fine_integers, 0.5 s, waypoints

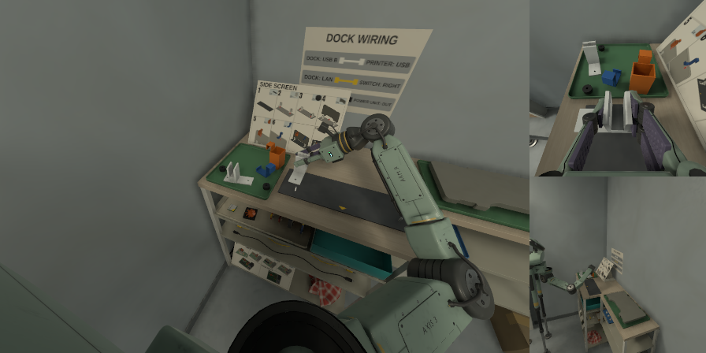R 750 114 962, 1 76 -65, 100 -2 -1, 32. Base. Head 23 42. Camera 233 33 1345, 68 29 -68, 39 -92 0
75001,11385,96159,-17288,-16821,-7967,3210,0,0,0,4054,7413

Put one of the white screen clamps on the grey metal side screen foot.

75180,10868,93591,-17136,-16946,-7884,1954,15,13,-2,4054,7414
